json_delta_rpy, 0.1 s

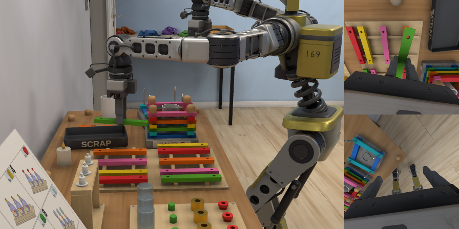R 402 -30 243, 0 0 -100, 0 -100 0, 110. L 347 573 126, 0 1 -100, 34 -94 -1, 21. Base. Camera -416 1614 509, 48 -83 -28, -87 -50 1

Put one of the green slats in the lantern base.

{"left": {"position": {"x": 8.0, "y": -17.4, "z": 12.6}, "rotation": {"roll": -0.3, "pitch": 0.2, "yaw": -4.0}, "grip": 0.00}}
